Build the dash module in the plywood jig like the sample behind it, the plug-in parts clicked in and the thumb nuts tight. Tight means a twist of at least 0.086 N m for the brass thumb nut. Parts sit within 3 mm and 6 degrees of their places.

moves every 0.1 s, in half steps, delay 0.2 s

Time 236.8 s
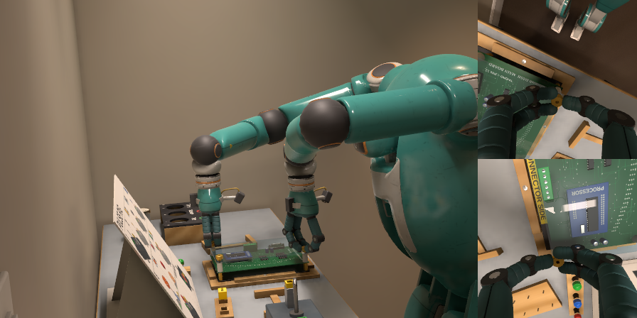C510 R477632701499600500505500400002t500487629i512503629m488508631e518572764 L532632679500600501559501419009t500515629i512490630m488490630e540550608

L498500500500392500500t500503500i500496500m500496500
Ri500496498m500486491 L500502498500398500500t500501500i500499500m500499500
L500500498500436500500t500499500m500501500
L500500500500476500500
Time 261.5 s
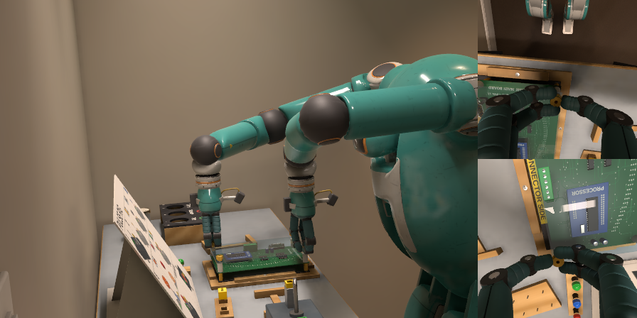C510 R477632701499600500506500400005t500485629i512504630m488510631e518572764 L532633678500600501520501402005t500513628i512489630m488494628e539548609

Rt500492500i500515500m500510499 L500500500498500500500t500504501i500496501m500494501
Rt500495500i500518501m500510500 Lt500501499m500499500
Rt500499500i500518501m500509500 Lt500499499
Ri500507501m500503500
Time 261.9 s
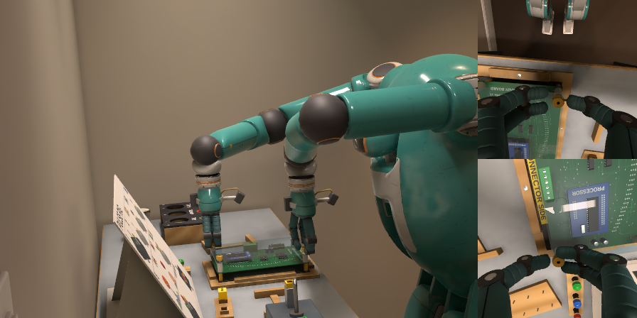C510 R477632701499600500506500400021t500479629i512515630m488517630e518572764 L532633679500600501520501402025t500521630i512480631m488480631e539548609

Ri500499500m500499500 Lm500501500
R502494500 L500494500
R502486500500496500500i500496500 L498486500500496500500
R503474505500480500500 L497474495500482500500
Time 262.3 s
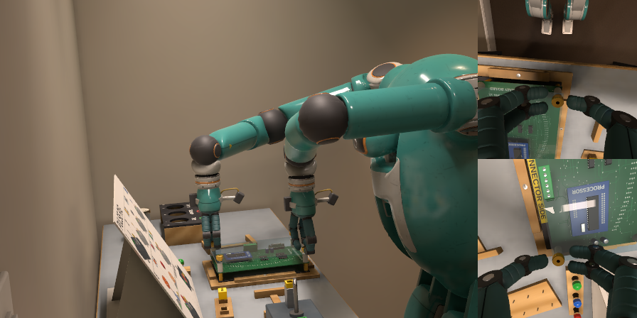C510 R477632701499600500506500400024t500480629i512522630m488520630e518572764 L532633679501600501520500402023t500520629i512480631m488481630e539547609

R509466509500456500500 L491466491500462500500
R519472521500424500500 L482472481500432500500
R528488532500400500500 L474486472500406500500e511490477
R532500533500390498500 L470498468500392498500e511496477
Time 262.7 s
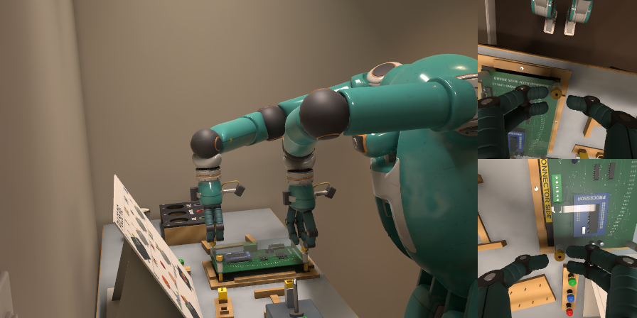C510 R478626702498600500529501404022t500480629i512519630m488519630e518568768 L530627677500600501540501408023t500520629i512481631m488481630e540544607

R528500528500386500500 L470498471500390500500
R529500524500386500500 L471500476500392500500
R529500522500386500500 L473500478500392500500
R527500520500386500500 L475500480500392500500
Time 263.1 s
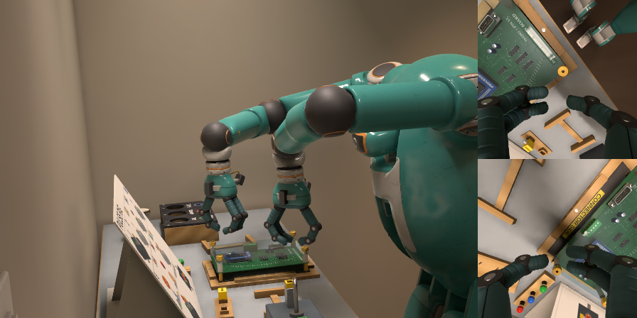C510 R486625709498600500594502465022t500480629i512519630m488519630e519566777 L523626671501600501596500472023t500520629i512481631m488481630e542544602

R528500518500386498500 L474500482498390500500e503498494
R528500516500384498500 L474500484498390500500e500496498
R528500514500384500500 L471500488500392500500e500498498
R529500512500386500500 L471500488500392500500
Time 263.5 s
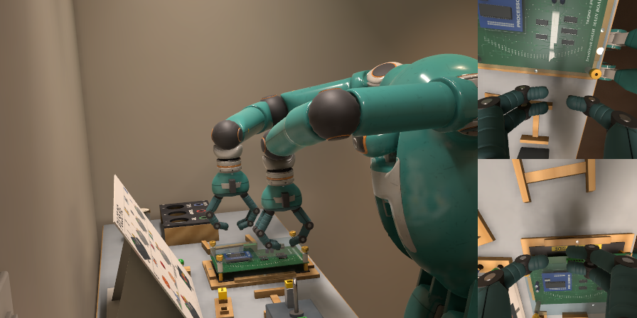C510 R491626713499600500593501537022t500480629i512519630m488519630e521564782 L518626667501600501591499541023t500520629i512481631m488481630e543544600

R529498508500386500500 L473498490500390500500
R529500506500386500500 L473500492498390500500
R529500506500386500500 L473502494498392500500
R530500504500386500500 L472500496500392502500
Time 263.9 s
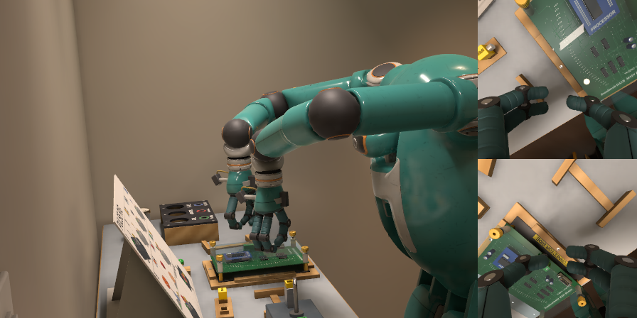C510 R497625715498600500534500594022t500480629i512519630m488519630e522562786 L512626665501600501533498594023t500520629i512481631m488481630e543545601

R530500502500386500500 L472500496500392502500e495496509
R530500500500386500500 L470500498500392500500e494494513
R531500498500384498500 L470500500500390500500
R531498496500384498500 L471500502498390500500
